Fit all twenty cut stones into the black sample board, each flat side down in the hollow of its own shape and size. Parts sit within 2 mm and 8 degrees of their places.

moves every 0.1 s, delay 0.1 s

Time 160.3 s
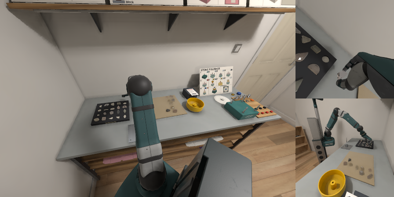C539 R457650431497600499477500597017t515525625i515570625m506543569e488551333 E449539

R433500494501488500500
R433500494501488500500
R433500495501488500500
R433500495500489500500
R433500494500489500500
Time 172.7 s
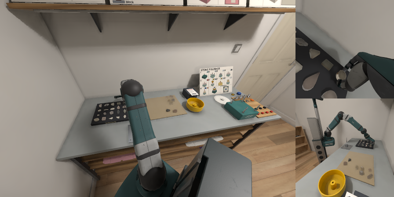C539 R443659437490599498480500598017t515525624i515570625m507544564e482560341 E449539

R507482498500501500500
R523480495500506501500
R541484491499510503500t500499500i500501500m500499505
R553490488499513504500m500500506
R559495487499515504500m500500506
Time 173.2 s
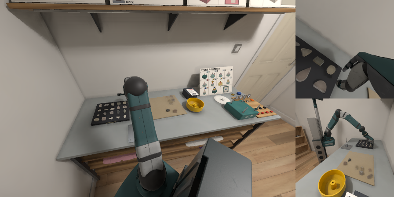C539 R458651433486599499493500600018t515524624i515571625m507543567e490551334 E449539

R563499486500516504500m500500506
R564500486500516504500t501499501
R564500486500517504500m500500504
R565500486500517504500
R565501486500517503500
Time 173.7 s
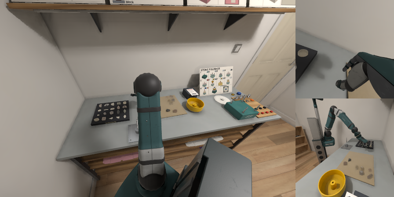C539 R491651425479598505524500597020t515522625i515571625m507544574e501544325 E449539

R565501486501517503500
R565500485501518503500
R565500485502518503500
R565501485502518503500
R565502485502518503500
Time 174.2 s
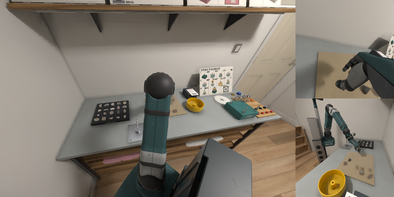C539 R524651418475596516555500584020t515522625i515571625m507544574e511542320 E449539

R561504486502517503500
R554507487502515502500
R539512490501510501500
R525515494501506500500
R513510497
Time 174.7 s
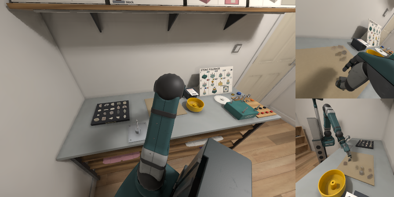C539 R546655412476594524572500570020t515522625i515571625m507544574e517543320 E449539

hold
hold
R501500500
hold
hold
R505500499500501500500t500506500i500496500
